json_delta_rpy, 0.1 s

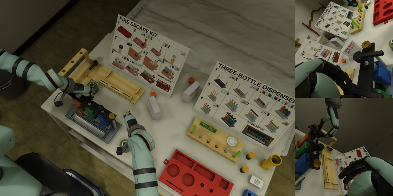R 491 -247 263, 14 16 -98, 63 75 21, 36, tips 13 15 105, 20 63 105, 5 63 105. L 505 -3 221, 0 3 -100, -75 66 2, 18, tips 13 -22 104, 21 -53 105, 6 -52 106. Base. Camera 237 -497 1192, 38 25 -89, 54 -84 0

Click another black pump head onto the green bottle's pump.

{"left": {"position": {"x": 0.3, "y": -0.3, "z": -0.4}, "grip": 0.03}}
